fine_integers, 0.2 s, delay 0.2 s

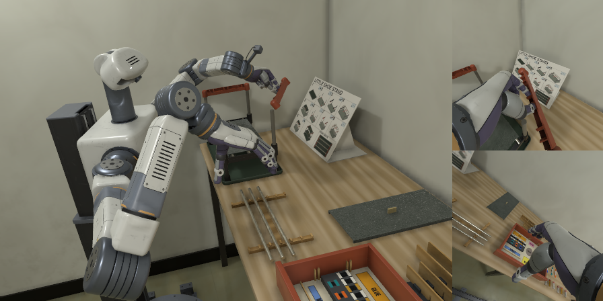R 411 -325 1184, 5 3 -100, 95 29 6, 96, tips 15 -12 123, 21 106 124, 4 106 125, -13 107 122, -28 104 102. L 533 361 1159, 61 -9 -79, -27 -96 -10, 9, tips 15 -30 124, 16 -62 125, 7 -45 63, -10 -43 56, -22 -42 51. Base. Camera 453 -1037 1572, -9 90 -42, 99 5 -11
41098,-32469,118379,18525,25056,913,9600,1496,-1205,12306,2111,10565,12424,396,10633,12532,-1254,10669,12163,-2815,10436,10223,53279,36090,115861,-29267,4544,-10200,868,1520,-2953,12424,1571,-6174,12522,691,-4468,6278,-1008,-4315,5566,-2184,-4167,5093,0,0,0

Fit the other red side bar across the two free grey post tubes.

41085,-32466,118383,18524,25052,910,9600,1492,-1200,12307,2113,10562,12425,393,10631,12533,-1256,10666,12164,-2816,10434,10224,48296,34526,117490,-27478,10317,-6932,0,1593,-3964,12182,1718,-5148,12216,690,-4470,6270,-1021,-4344,5540,-2123,-4106,5100,4,-17,1
